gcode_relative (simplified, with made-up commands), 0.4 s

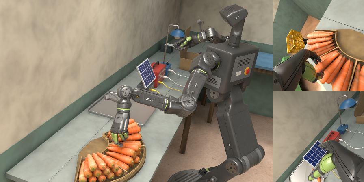R 415 10 388, 30 82 -49, 86 -45 -24, 96, tips 15 -12 123, 21 106 124, 4 106 125, -13 107 122, -28 104 102. L 18 755 139, -11 -37 -92, 32 -89 32, 33, tips 14 -23 124, 24 -71 125, 6 -71 125, -10 -41 60, -22 -40 55. Base. Camera -881 1528 915, 67 -62 -41, -64 -76 9

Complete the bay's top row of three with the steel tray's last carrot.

T1 G91 G1 X0.0 Y-0.3 Z0.0
T2 G91 G1 X42.4 Y-36.1 Z15.5 A7.2 B-7.5 C-12.8 S33.6
T2 M100 (ring) 0.1 1.3 5.9
T2 M100 (little) 0.4 0.8 1.9
